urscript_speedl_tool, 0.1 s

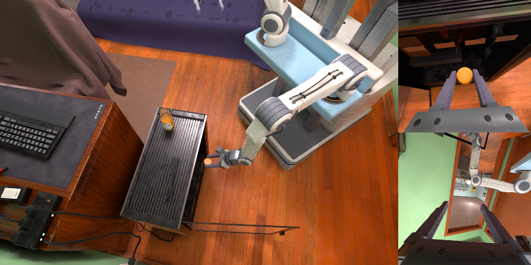R 4 584 822, 21 7 -98, 97 10 21, 80. L -24 1121 397, -68 71 17, 24 0 97, 40. Camera 1568, -6 89 45, 100 6 0

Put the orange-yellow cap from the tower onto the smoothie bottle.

speedl(in_tool([0.041, -0.034, 0.014, -0.15, 0.16, -0.11]), a=5) # right
rq_move(0) # right
speedl(in_tool([0.061, 0.010, -0.066, -0.10, 0.16, 0.08]), a=5) # left
rq_move(255) # left
